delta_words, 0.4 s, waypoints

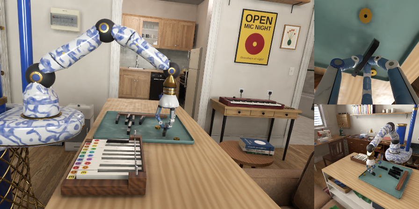R 70 296 901, 1 100 0, 99 -1 -13, 9, tips 0 -18 147, 9 6 145, -7 6 146. Base. Camera 1209, 2 22 98, 100 -8 0

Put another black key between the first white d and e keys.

R up 22 tipaway 0 close 9t500507497i497497498m505495497 B500500500
